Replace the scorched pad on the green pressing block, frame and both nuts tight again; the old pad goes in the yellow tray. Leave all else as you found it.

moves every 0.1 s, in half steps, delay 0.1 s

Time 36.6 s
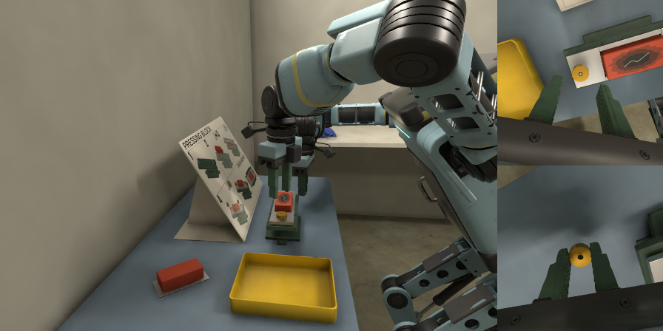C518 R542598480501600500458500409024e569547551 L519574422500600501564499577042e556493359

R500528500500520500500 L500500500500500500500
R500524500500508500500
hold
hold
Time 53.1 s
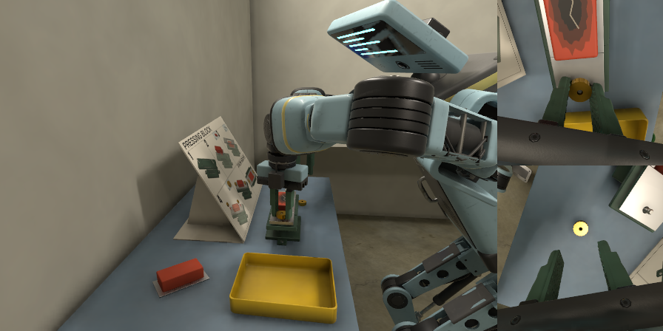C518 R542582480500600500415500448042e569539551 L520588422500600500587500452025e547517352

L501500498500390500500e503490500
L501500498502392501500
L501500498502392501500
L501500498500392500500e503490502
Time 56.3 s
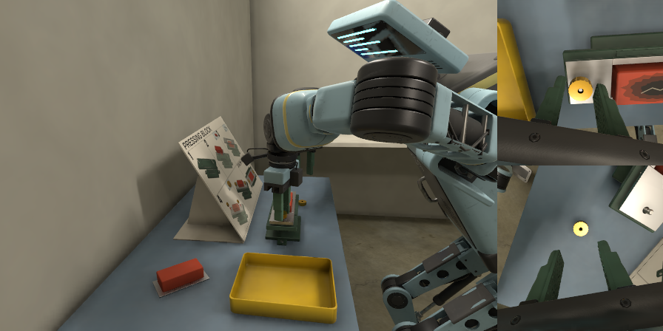C518 R542582480500600500415500448042e569539551 L520588422500600500546500589034e548512353

L500502500498608499500
L500500500498608499500e497512498
L500500500500608500500
L500500500500608500500
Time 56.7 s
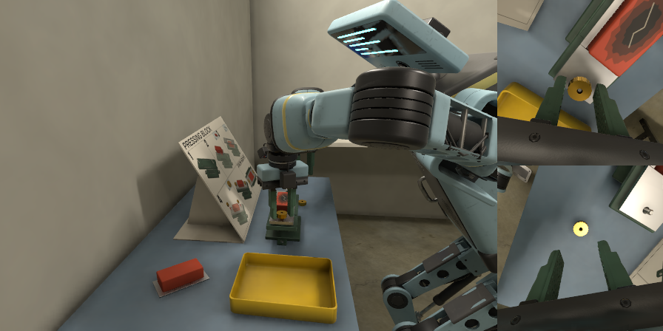C518 R542582480500600500415500448042e569539551 L520588422500600500599500515034e547515352

L500500500500608500500e498514496
L500500500498608499500
L500502500498608499500
L500500503500608500500e497514498
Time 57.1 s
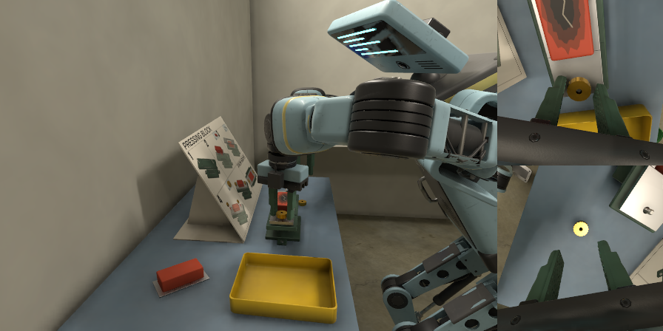C518 R542582480500600500415500448042e569539551 L520588422500600500578500437034e547518351

L500500500500608500500
L500500497500608500500
L500500500500608500500e498508499
L502500501500608500500
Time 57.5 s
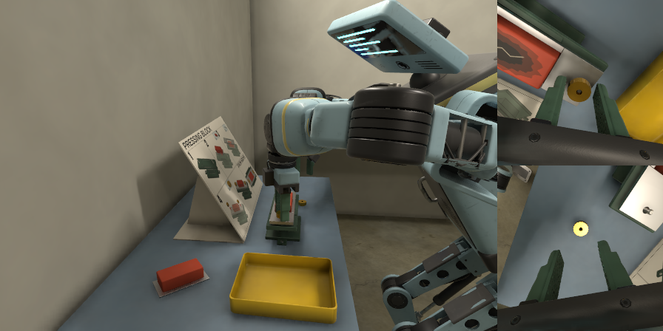C518 R542582480500600500415500448042e569539551 L520588422500600500517500401034e547520351

L500500500499608502500e498510499
L500500500499608502500
L500500500498602499500
L500500500498562499500
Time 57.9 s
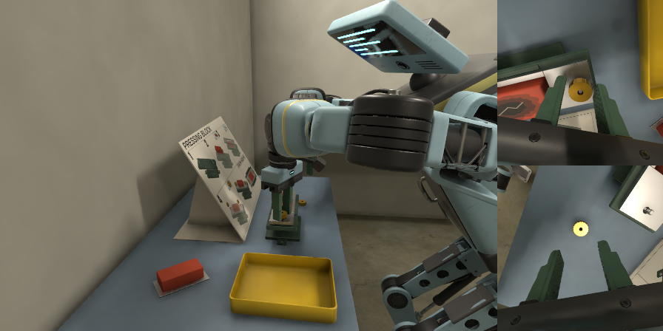C518 R542582480500600500415500448042e569539551 L520588422500600500431500428034e547522350

L500500500500520500500
hold
L500500500500500500500
L500500500500492500485e500506497
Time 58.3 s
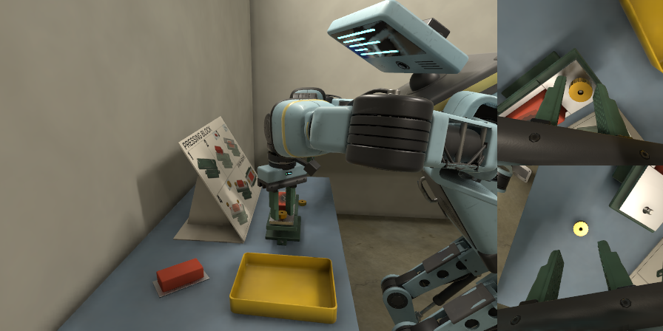C518 R542582480500600500415500448042e569539551 L520588422500600500413500450034e547522350

L500500500500454500500e500506497
L500500500500412500500
L500500500500394500500
L500500500500392500500e502490501
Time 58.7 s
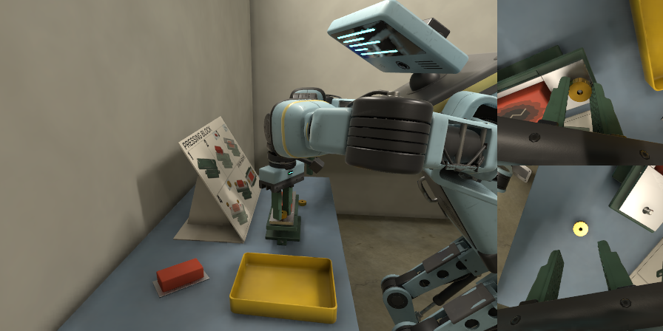C518 R542582480500600500415500448042e569539551 L520588422500600500436500423025e546522350

L500500500500392500493
L500500500502392501504e502496497
L500500500502392501500
L500500500500392500500
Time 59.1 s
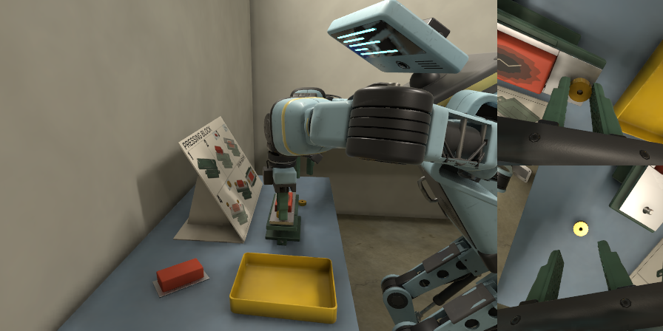C518 R542582480500600500415500448042e569539551 L520588422500600500503500400025e547520351

L501500498501390498500e503492500
L500500497502392501500
L500500497502392501500e503492500
L500500497500392500500
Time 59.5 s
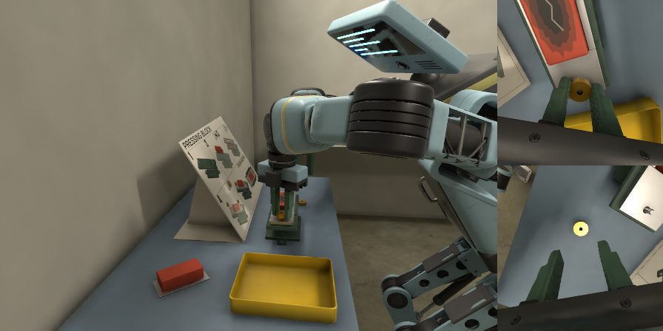C518 R542582480500600500415500448042e569539551 L520588422500600500582500443025e547517352

L501500498500392500500e503492500
L501500498500390500500
L501500498500390500500
L502500497500392500500e503488502
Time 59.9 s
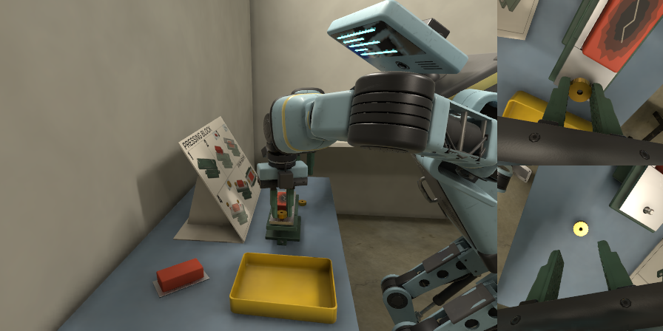C518 R542582480500600500415500448042e569539551 L520588422500600500597500522025e548515352

L502500497500392500500
L502500497500392500500e503488502
L502500497500392500500
L501500498501392498500e503488502
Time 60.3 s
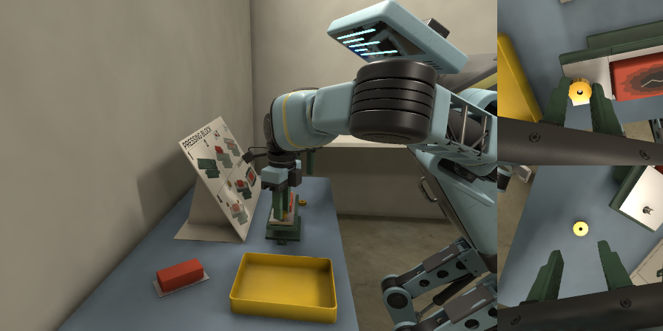C518 R542582480500600500415500448042e569539551 L520588422500600500549500587025e548512353

L503500500501392498500
L503500500500392500500e502486507
L503500500500392500500
L503498500503392500500
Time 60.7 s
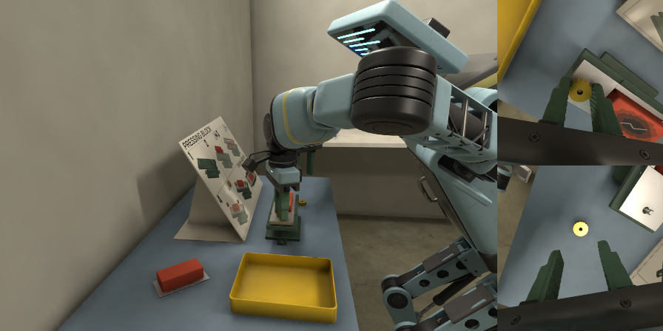C518 R542582480500600500415500448042e569539551 L520588422500600500469500595025e549509354

L503498500503390500500e505486504
L503498500500392500500
L502498501500392500500
L502498501500398500500e504484508
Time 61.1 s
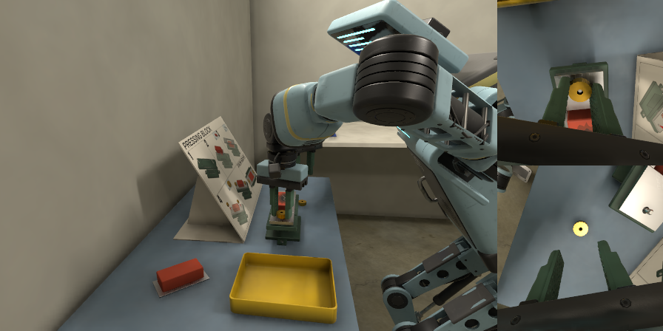C518 R542582480500600500415500448042e569539551 L520588422500600500413500550025e550505356

L502498501502438501500
L500498500502480501500
hold
L500498500500500500500
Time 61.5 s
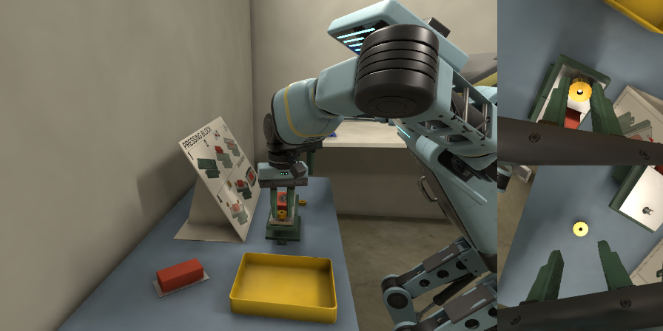C518 R542582480500600500415500448042e569539551 L520588422500600500400500493025e550503357

hold
L502498501500508500510
L502498501500546500509
L500500500500584500500
L498502499500602500500e496520489
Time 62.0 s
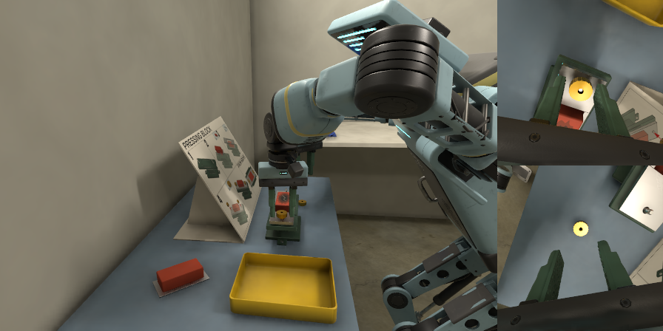C518 R542582480500600500415500448042e569539551 L520588422500600500400500501035e550504357

L500500500498606499500
L500500500497606500500e495518493
L500500500499606502500
L501502498500606500500
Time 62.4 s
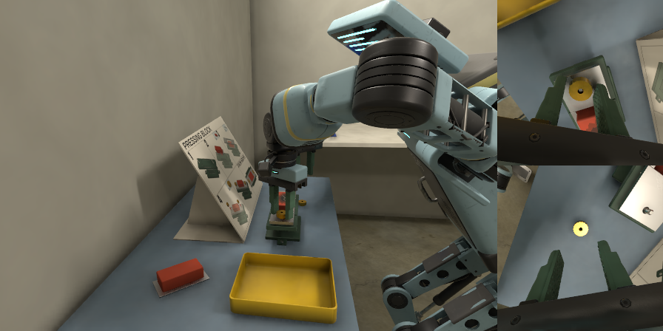C518 R542582480500600500415500448042e569539551 L520587422500600500429500570034e549508355

L500500500500606500500e496518492
L500500500500606500500
L500500500498606499500
L500500500498606499500e497516495
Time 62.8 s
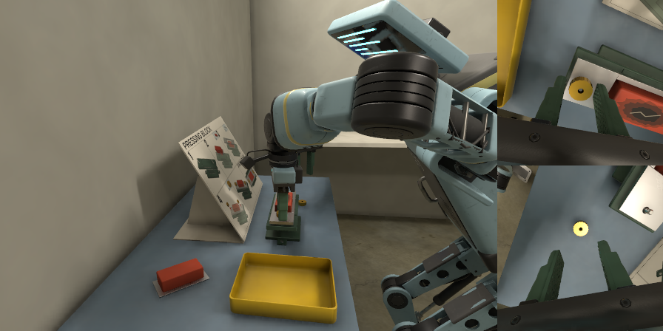C518 R542581480500600500415500448042e569539551 L520588422500600500513500599034e549511353

L500500500500606500500
L500500500500606500500
L500500500500606500500e497512498
L500502500500608500500
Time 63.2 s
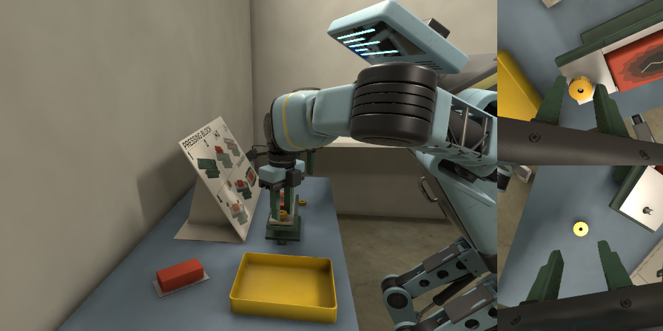C518 R542582480500600500415500448042e569539551 L520588422500600500581500559034e548514352

L500500500500608500500e497514498
L500500500500606500500
L500500500500604500500
L500500500499606502500e498512496
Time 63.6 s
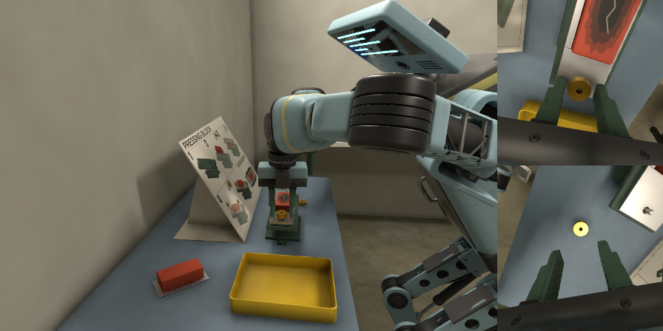C518 R542582480500600500415500448042e569539551 L520588422500600500598500481034e547516352

L500500500499606502500
L500502500498606499500
L500500500498606499500e498512496
L500500500500606500500
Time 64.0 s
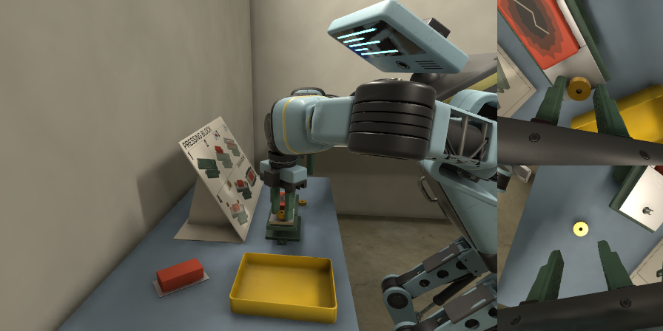C518 R542582480500600500415500448042e569539551 L520588422500600500554500416034e547518351

L500500500500606500500
L500500500500606500500e498510499
L500500500498606499500
L500500500497606500500e497508500
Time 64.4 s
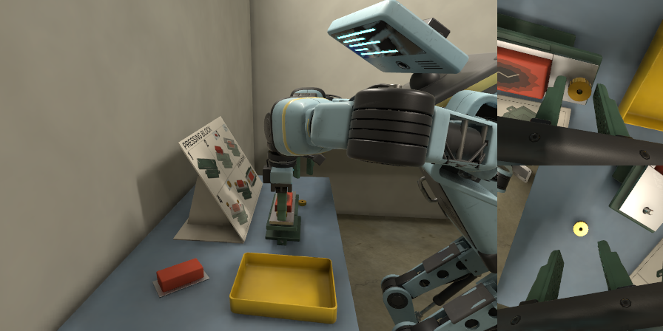C518 R542582480500600500415500448042e569539551 L520588422500600500475500403034e547521350

L500500500499600502500
L500502500500560500500
L500500500500520500500
hold
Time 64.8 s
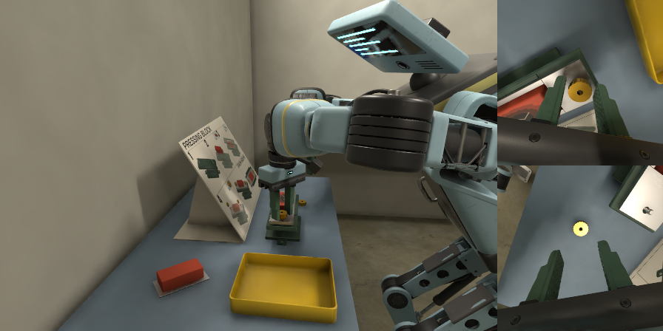C518 R542582480500600500415500448042e569539551 L520588422500600500420500439034e547522350

hold
L500500500500454500478e499502502
L500500500501410498500
L500500500501396498500
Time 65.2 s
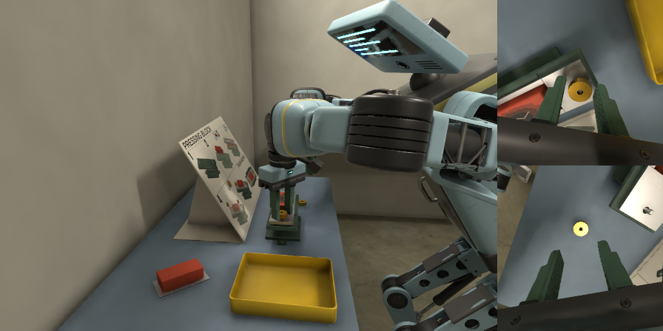C518 R542582480500600500415500448042e569539551 L520588422500600500423500437034e547522350

L500500500500394500500e500494503
L500498500500394500500
L500498500502394501500
L500498500502392501500e503490500
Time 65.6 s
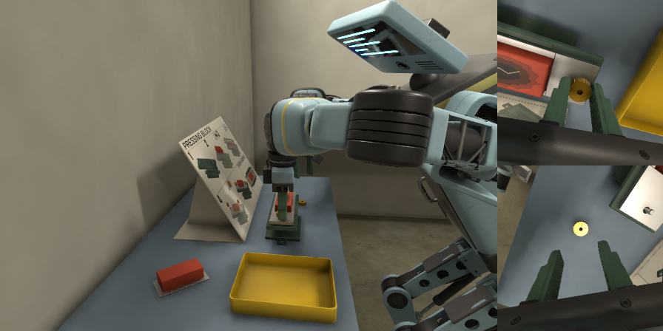C518 R542582480500600500415500448042e569539551 L520588422500600500491500400025e547520351

L498498499500392500500
L500498497500394500500e502492501
L500498497502394501500
L500498497502394501500e503494500
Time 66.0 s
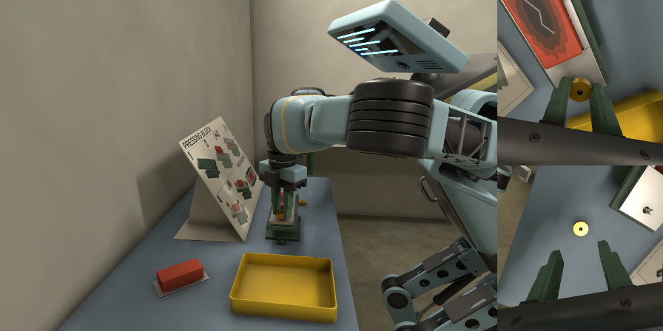C518 R542582480500600500415500448042e569539551 L520588422500600500567500426025e547518351

L500498497502394501500
L500496497500394500500
L501496498500394500500e502488504
L502496497500394500500
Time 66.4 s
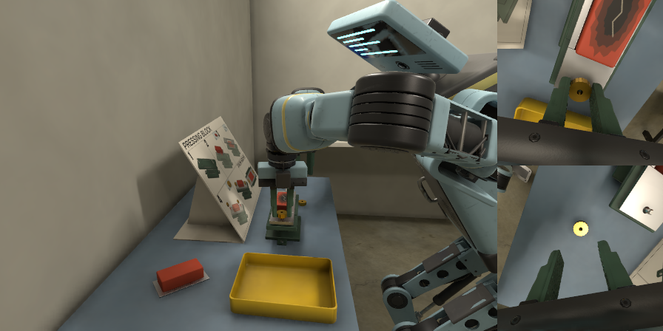C518 R542582480500600500415500448042e569539551 L520588422500600500600500497025e548515352

L502496497500394500500e503488502
L502496497500392500500
L502496497500392500500
L502496497500394500500e503486505
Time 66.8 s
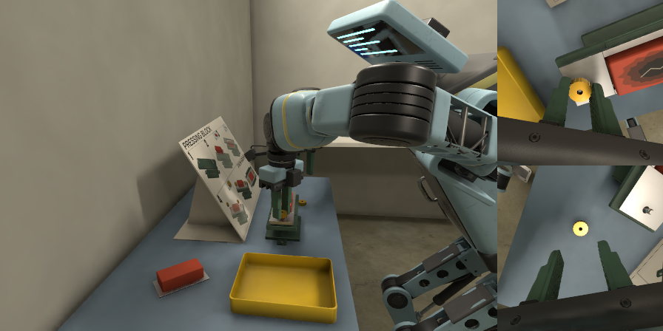C518 R541582480500600500415500448042e569539551 L520587422500600500570500571025e548513353

L504496498500394500500
L503494500501394498500e503486505
L503494500501394498500
L503494500501394498500e503486505
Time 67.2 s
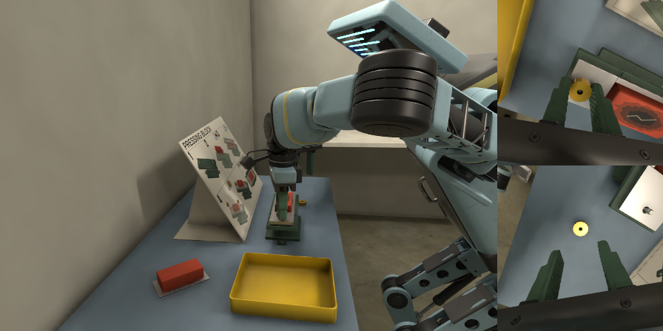C518 R541582480500600500415500448042e569539551 L520587422500600500486500599025e549510354

L503498500500394500500
L501500498500394500500
L501500498501394498500e504484508
L502498501501394498500
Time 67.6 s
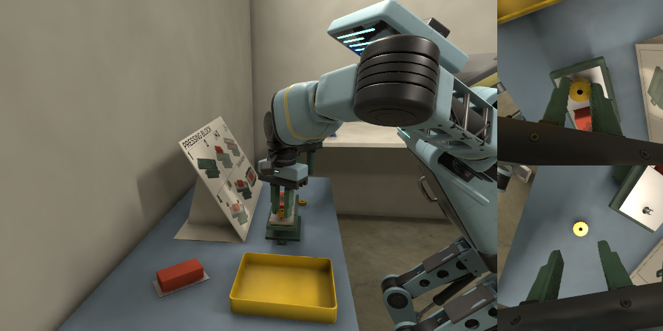C518 R542582480500600500415500448042e569539551 L520587422500600500418500558025e550506355

L500498500500402500500e504484508
L500498500500438500500
hold
hold
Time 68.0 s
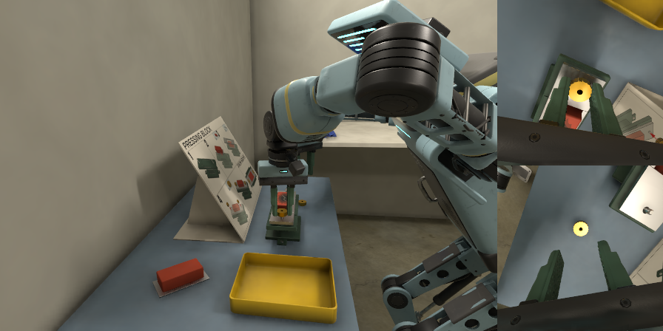C518 R542582480500600500415500448042e569539551 L520587422500600500400500495025e551503357

hold
R491490483494510501536 L500490500
R483482464486520502500 L500480500
R479478453480524502500 L500468500
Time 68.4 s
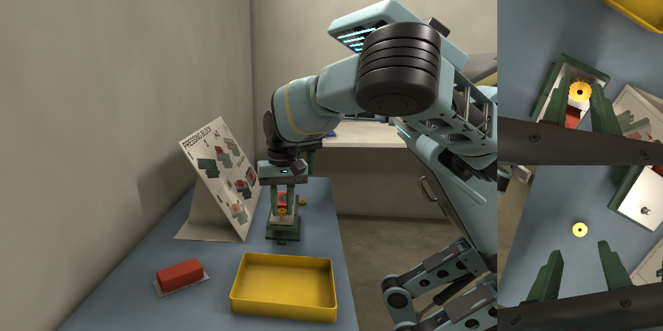C518 R541581479500600499414500449042e569538550 L520586422501600500400501494025e551502357

R474476449479528501500 L502462501
R472478448477530500500 L504470498500512500500
R473482446477530500500 L509480492500526500500
R472486445477528497500 L526494480500544500500e513514467
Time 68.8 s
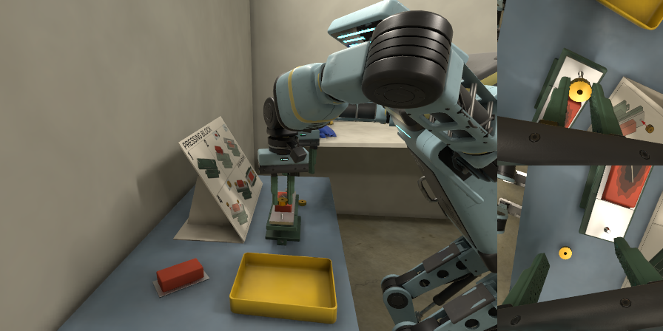C518 R536576469498599485406493468078e567539545 L520579422500600500400500495025e553500356

R472490445477528497500 L543504468500560500500
R472498445477528497500 L555512459500570500500
R473504446477528494500 L556518457497574500500
R473510446475528493500 L547530466497574500500
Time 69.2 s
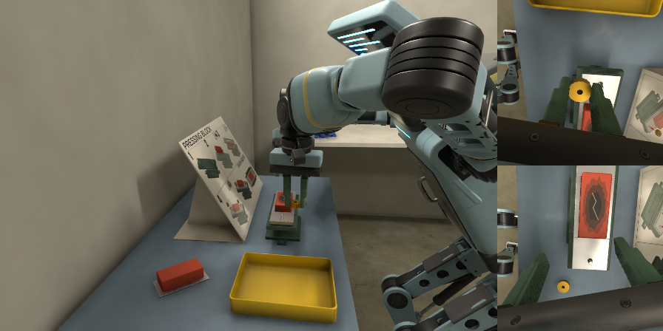C518 R529574455494594467401491494078e565542540 L529579415500600501408500539025e558503346

R472514448476526492500 L535542474498572499500e509536466
R476512453479522494500 L521558483498572499500e495540481
R480510464484516495500 L509568492500572500500e487536495
R489506481490508497500 L502568497500568500500e483530502
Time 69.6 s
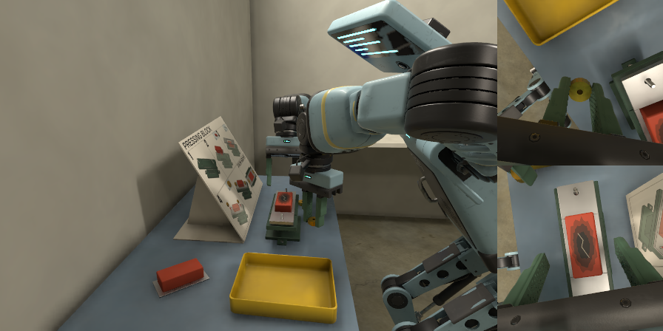C518 R523576444491588452401498514078e564548535 L537588409500600500444500583025e560511339

R497502495 L500562500500562500500e482528506
L499548502500548500500
L500538500500534500500
L500528500500520500500
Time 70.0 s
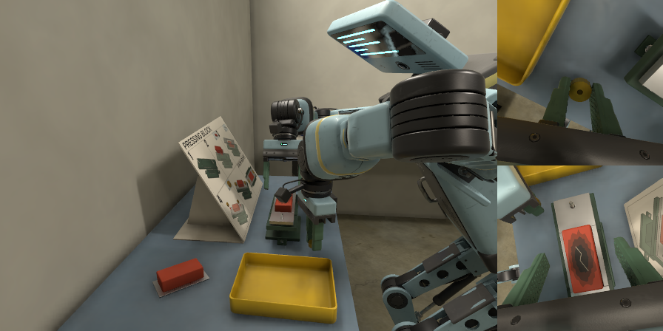C518 R522577441491585449402500518078e564550534 L538602409500600500487500599025e556516340

L500522500500508500500
L500512500
L500504500
L500502500500500500500
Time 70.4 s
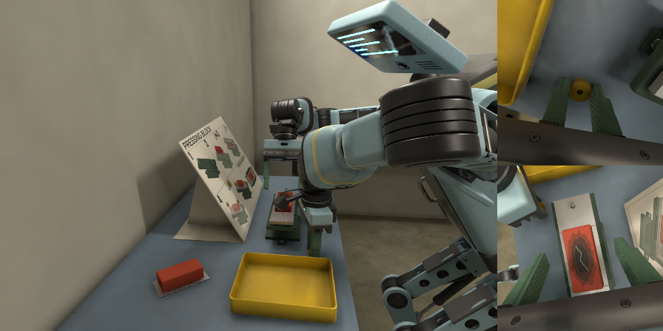C518 R522577441491585449402500518078e564550534 L538606409500600500496500600025e554518341

hold
R500504500 L500502500500500500518
R501516498500502500500
R501532498
R502540501
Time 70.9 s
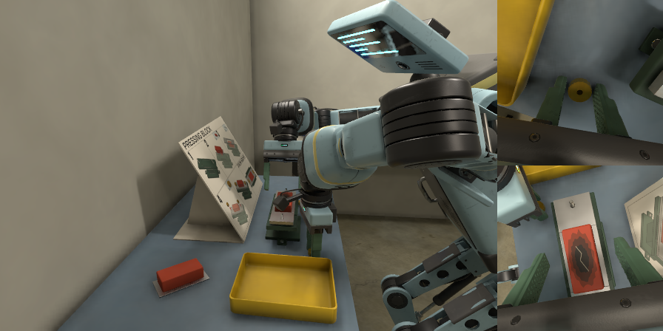C518 R522578441491585449402500518078e564551534 L538606409500600500496500600033e554518341

R502542501 L500496500
R503534500 L501476498500504500500
R501522498 L501454496500510500500
R500510500 L497436478500516500500
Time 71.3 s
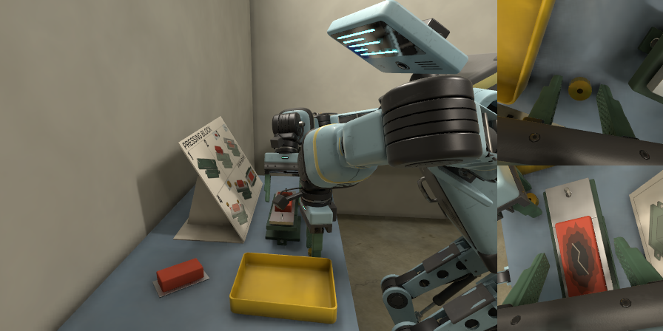C518 R522587441490585449402500519078e565555535 L538605409500600500498500600043e555517341

R500504500 L493428457500518500500
L490432441500518500500e557512443
L489442436498518499500
L491458447498514499500
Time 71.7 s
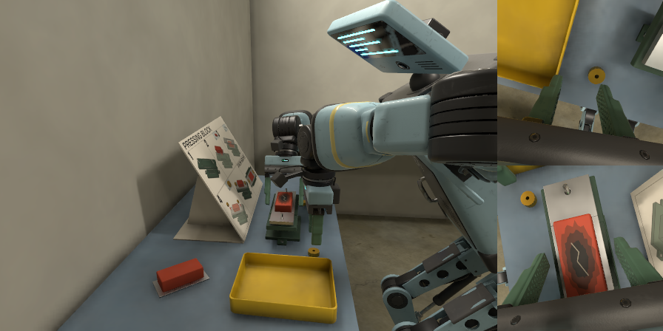C518 R522588441490585449402500519078e565556535 L536590401499600501511500599043e565516331

L493472464498508499500
L495486481500504500500
L499496494500502500500
hold
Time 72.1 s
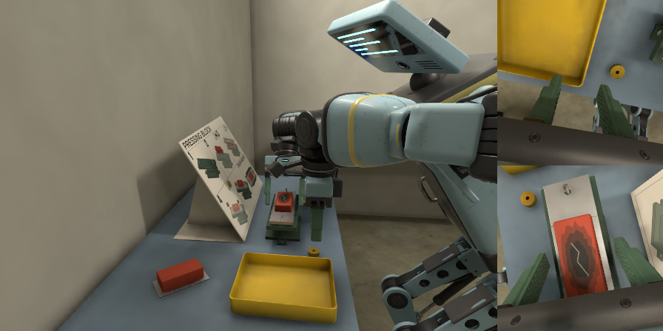C518 R522588441490585449402500519078e565556535 L534583392500600501518500598043e572519325

hold
R500500500501500498468 L500500500500500500540
L500500500500500500540
L498500499500500500540
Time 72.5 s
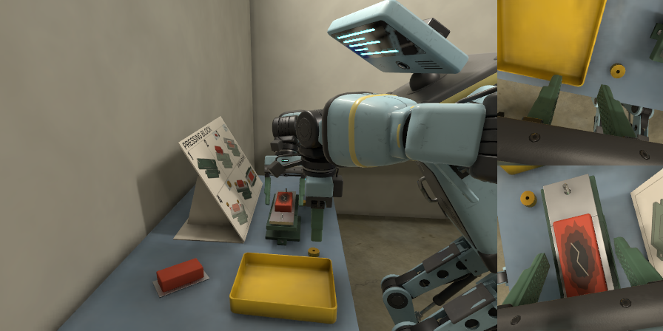C518 R522588441491586449402500519074e565556535 L535583392500600500519500598051e572519325

L500500500500500500540
L500502500500500500531
hold
L500500500
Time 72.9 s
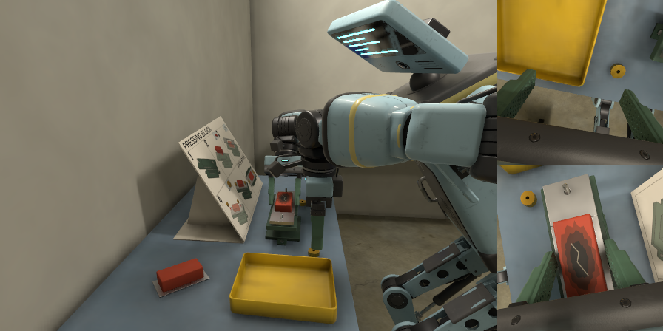C518 R522588441491586449402501519057e565556534 L535583392500600500519500598101e572519325

hold
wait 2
R500498500
R500492500
R500482500
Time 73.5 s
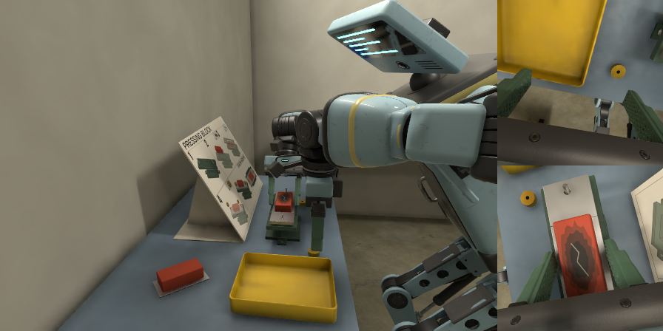C518 R522588441491586449402501519057e565556534 L534583392500600500519500598110e572519325

R500470500
R500460500
R500452500
R502450504
